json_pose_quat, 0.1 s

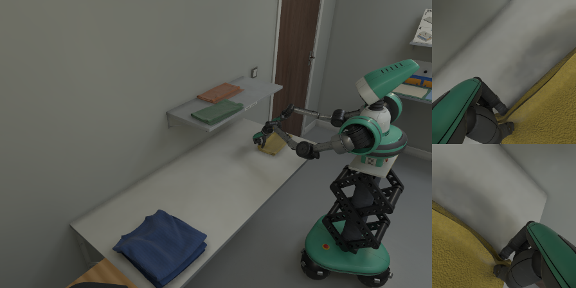R 686 -148 21, -11 -2 -99, 99 11 -11, 1, tips 15 31 124, 17 51 125, 7 44 66, -10 41 58, -21 40 53. L 670 95 21, -10 0 -100, -99 5 10, 2, tips 14 -30 124, 17 -50 125, 7 -44 64, -10 -41 57, -21 -41 52. Base. Camera -263 1669 1170, 55 -65 -53, -77 -64 -2
{"right": {"position": [0.686, -0.148, 0.021], "rotation": [0.032, -0.666, -0.744, 0.043], "gripper": 0.001, "thumb": [0.015, 0.031, 0.124], "index": [0.017, 0.051, 0.125], "middle": [0.007, 0.044, 0.066], "ring": [-0.010, 0.041, 0.058], "little": [-0.021, 0.040, 0.053]}, "left": {"position": [0.670, 0.095, 0.021], "rotation": [0.034, 0.687, -0.725, -0.034], "gripper": 0.002, "thumb": [0.014, -0.030, 0.124], "index": [0.017, -0.050, 0.125], "middle": [0.007, -0.044, 0.064], "ring": [-0.010, -0.041, 0.057], "little": [-0.021, -0.041, 0.052]}, "base": [0.000, 0.000, 0.000]}

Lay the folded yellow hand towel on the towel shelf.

{"right": {"position": [0.683, -0.149, 0.031], "rotation": [0.026, -0.666, -0.744, 0.036], "gripper": 0.000, "thumb": [0.018, 0.061, 0.112], "index": [0.022, 0.023, 0.110], "middle": [0.007, 0.044, 0.064], "ring": [-0.010, 0.042, 0.056], "little": [-0.021, 0.041, 0.051]}, "left": {"position": [0.669, 0.096, 0.032], "rotation": [0.027, 0.687, -0.725, -0.029], "gripper": 0.000, "thumb": [0.018, -0.059, 0.113], "index": [0.023, -0.021, 0.110], "middle": [0.007, -0.044, 0.063], "little": [-0.021, -0.042, 0.051]}}
